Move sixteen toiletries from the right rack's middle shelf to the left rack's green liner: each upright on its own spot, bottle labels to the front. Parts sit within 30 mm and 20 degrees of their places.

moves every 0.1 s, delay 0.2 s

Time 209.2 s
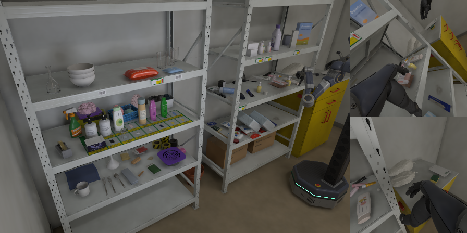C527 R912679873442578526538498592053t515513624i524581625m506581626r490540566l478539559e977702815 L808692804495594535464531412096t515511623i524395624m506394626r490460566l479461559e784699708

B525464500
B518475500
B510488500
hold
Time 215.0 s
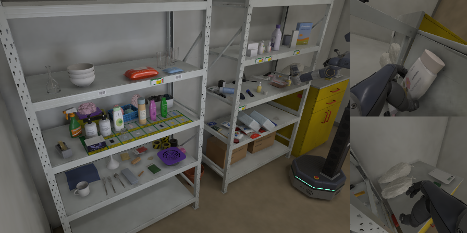C527 R923680900442578525538499592053t515513624i524581625m506581626r490540566l478539559e987702840 L837727905477587544412500453069t515495624i524410625m506411626r490460566l479461560e799686799

Lt502462494i499519499m500516497r500500497
Lt503459492i499520499m500519497l501500497
Lt503458491i499523498m499522496r500500497
L500500499r500500497l501499497
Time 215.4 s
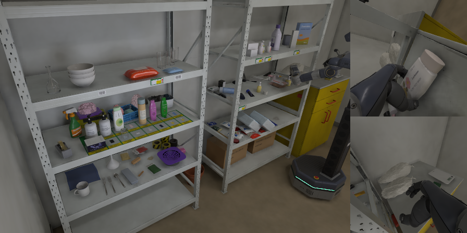C527 R923680900442578525538499592053t515513624i524581625m506581626r490540566l478539559e987702840 L837727905477587544412500453064t515492624i524413625m506413625r490460564l478461558e799686799

Lt503458490r500500497
Lr500500497l500500498
L499496498r500500497l500500498
L499490498
L499481499i498522497r500499498l500499498e496489503
L500474498e494485503
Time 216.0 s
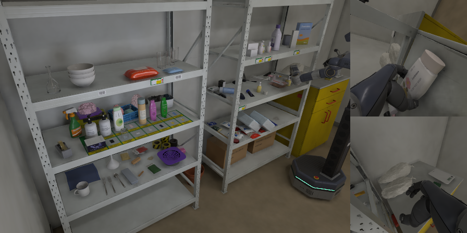C527 R923680900442578525538499592053t515513624i524581625m506581626r490540566l478539559e987702840 L837727905477587544412500453064t515492625i524414626m506414625r490460559l479460554e799686800

L499474496501497498500
L498479496502494495500t503458490r499499499l500499499
L496482495503491492500
L495482494504488489500
